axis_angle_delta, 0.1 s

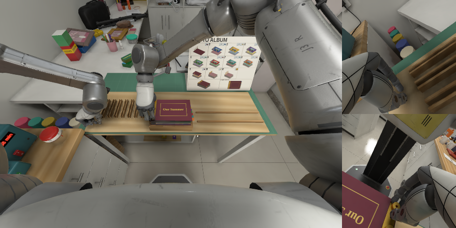R 420 87 113, 0 -1 -100, -100 8 0, 10, tips 16 36 135, 26 64 136, 7 61 136, -11 43 71. L 431 386 24, 0 0 -100, 0 -100 0, 0, tips 17 -41 133, 18 -62 134, 7 -47 79, -11 -44 69. Base. Head 0 55. Camera 126 2 538, 57 0 -82, 0 -100 0

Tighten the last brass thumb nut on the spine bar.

right position: 0.0 -0.1 -0.1; rotation: 0.02 0.00 -1.00 28.5; gripper: 0.0; thumb: 0.1 1.0 -0.4; index: -0.1 -0.8 -0.3; middle: 0.0 -0.4 -0.3; ring: 0.0 0.0 -0.1
left position: 0.0 0.0 -0.5; rotation: 0.30 0.94 -0.14 0.3; gripper: 0.3; thumb: 0.0 0.4 0.1; index: -0.1 -0.4 0.1; middle: 0.0 0.0 0.0; ring: 0.0 0.0 0.0
base: 0.0 0.0 0.0
head: 0.0 -0.1
